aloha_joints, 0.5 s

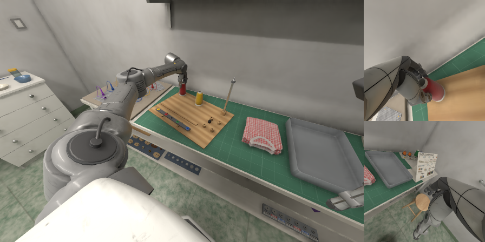R joints 133 59 -93 134 -68 102 -31, 350 -161 322, 0 0 -100, 54 -84 0, 104, tips 9 -10 133, 25 112 135, 7 113 135, -11 113 131. L joints 62 61 -57 54 73 -51 19, 805 593 93, 0 0 -100, -98 -20 0, 38, tips 14 -22 134, 26 -77 135, 7 -76 135, -11 -44 65. Torso joints 651. Base. Camera 120 53 552, 56 45 -70, 62 -78 0
[1.084, 1.073, -0.992, 0.935, 1.266, -0.897, 0.335, 0.36, 0.014, -0.022, 0.134, 0.026, -0.077, 0.135, 0.007, -0.076, 0.135, -0.011, -0.044, 0.065, 2.324, 1.035, -1.621, 2.340, -1.195, 1.775, -0.541, 1.00, 0.009, -0.010, 0.133, 0.025, 0.112, 0.135, 0.007, 0.113, 0.135, -0.011, 0.113, 0.131, 0.651, 0.000, 0.000, 0.000]

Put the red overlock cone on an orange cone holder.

[1.026, 1.251, -0.962, 1.355, 1.177, -0.999, 0.591, 0.22, 0.015, -0.037, 0.131, 0.025, -0.071, 0.134, 0.007, -0.068, 0.133, -0.011, -0.046, 0.060, 2.324, 1.036, -1.620, 2.341, -1.195, 1.774, -0.541, 1.00, 0.009, -0.010, 0.133, 0.025, 0.112, 0.135, 0.007, 0.113, 0.135, -0.011, 0.113, 0.131, 0.651, 0.000, 0.000, 0.000]
